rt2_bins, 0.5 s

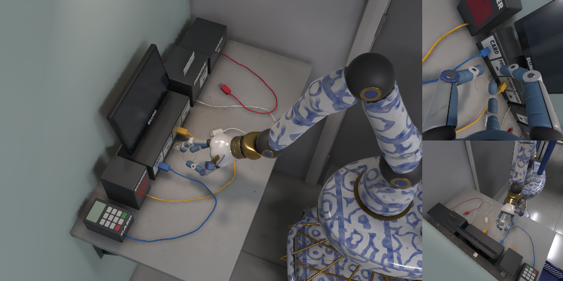R 595 -64 97, 83 -14 -54, 12 -90 41, 34, tips 0 -26 146, 21 12 146, -22 13 147. Camera 493 611 1300, 3 -51 -86, -100 -6 0

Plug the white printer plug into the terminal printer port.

0 75 60 123 126 129 191 193 128 128 128 128 128 128 128 128 128
